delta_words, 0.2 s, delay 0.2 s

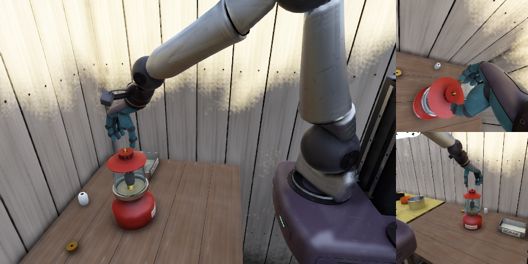R -213 341 604, 0 100 0, -82 0 57, 58, tips 15 10 124, 21 83 125, 4 83 125, -13 84 122, -27 86 109. Base. Camera 1457, 0 46 89, 100 -1 0

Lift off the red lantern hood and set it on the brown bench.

R down 26 close 3t500504500i500497500m500497500r500497500l500497500
